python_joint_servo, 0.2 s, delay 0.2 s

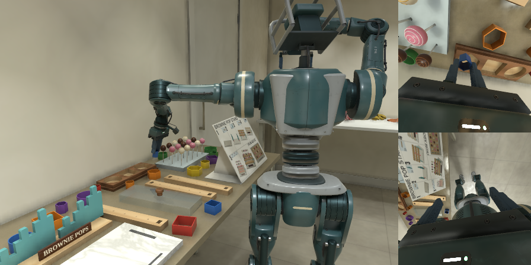R joints 141 15 -90 95 -40 98 -96, 288 2 501, 0 0 -100, 0 -100 0, 110. L joints 75 106 -98 95 -103 61 -113, 267 664 118, 8 26 -96, -95 31 1, 26. Torso joints 483. Base. Camera -1134 162 527, 96 19 -21, 19 -98 -2
right.servo_j([2.458, 0.262, -1.573, 1.659, -0.692, 1.703, -1.683])
right.gripper.move(0.110)
left.servo_j([1.311, 1.853, -1.710, 1.655, -1.801, 1.060, -1.974])
left.gripper.move(0.026)
torso.move(0.483)
base.move(0.000, 0.000, 0.000)

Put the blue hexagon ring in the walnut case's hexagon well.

left.servo_j([1.278, 1.741, -1.761, 1.314, -1.626, 0.948, -2.234])
left.gripper.move(0.022)
